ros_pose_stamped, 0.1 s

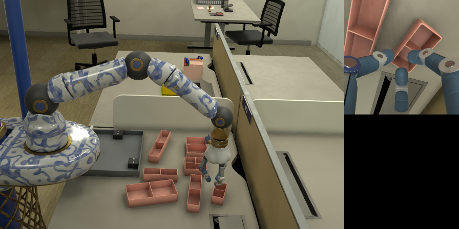R 656 -8 833, -1 0 -100, 99 -17 -1, 21, tips 0 -20 147, 15 9 146, -15 9 146. Base. Camera 519 -1142 1664, -2 89 -45, 100 4 4
pose: {position: {x: 0.6555, y: -0.0080, z: 0.8327}, orientation: {x: -0.765, y: -0.644, z: 0.005, w: 0.003}}
gripper: {position: 0.0205}
thumb: {thumb_x: 0.0000, thumb_y: -0.0197, thumb_z: 0.1466}
index: {index_x: 0.0151, index_y: 0.0090, index_z: 0.1463}
middle: {middle_x: -0.0152, middle_y: 0.0086, middle_z: 0.1462}
base: {forward: 0.0000, left: 0.0000, turn_left: 0.000}

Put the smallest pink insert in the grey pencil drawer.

pose: {position: {x: 0.6643, y: -0.0039, z: 0.8164}, orientation: {x: -0.784, y: -0.621, z: 0.002, w: 0.000}}
gripper: {position: 0.0209}
thumb: {thumb_x: 0.0000, thumb_y: -0.0184, thumb_z: 0.1467}
index: {index_x: 0.0160, index_y: 0.0089, index_z: 0.1463}
middle: {middle_x: -0.0161, middle_y: 0.0096, middle_z: 0.1462}
base: {forward: -0.0001, left: 0.0001, turn_left: 0.000}
